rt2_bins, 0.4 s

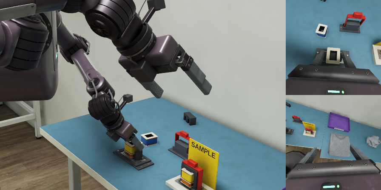R 380 -354 442, 66 18 -73, 57 -75 33, 110. L 372 158 61, 54 30 -79, 49 -87 0, 60. Base. Camera 180 -1070 709, 16 92 -35, 99 -17 3

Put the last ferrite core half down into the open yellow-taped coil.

0 128 128 128 128 128 128 0 126 126 150 128 128 126 116 128 128 128
